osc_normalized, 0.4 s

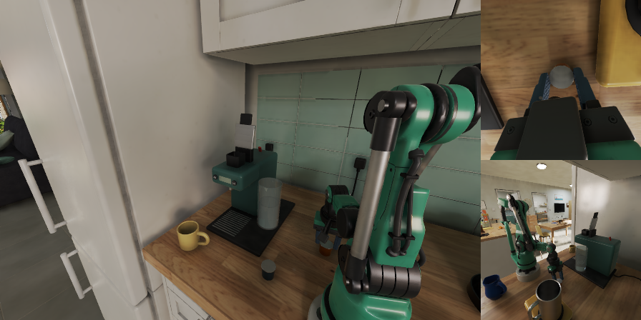R 77 -202 38, 2 -25 -97, -100 -10 0, 35. Camera 52 263 427, 52 -78 -35, -83 -56 0

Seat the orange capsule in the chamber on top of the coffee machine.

[0.037, 0.007, 0.271, 0.002, 0.001, 0.034, 0.18]
